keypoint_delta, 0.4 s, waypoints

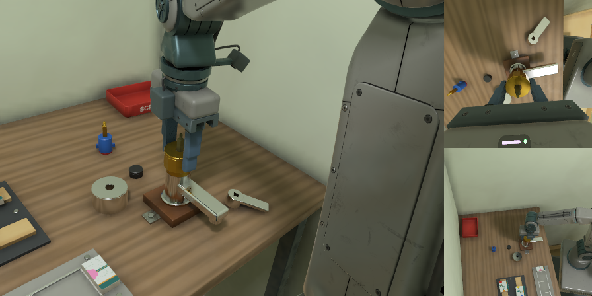R -26 346 502, -1 100 0, 61 0 -79, 48. Camera 452, 6 54 84, 99 -12 0

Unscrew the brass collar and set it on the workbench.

R500499500484500449518500555
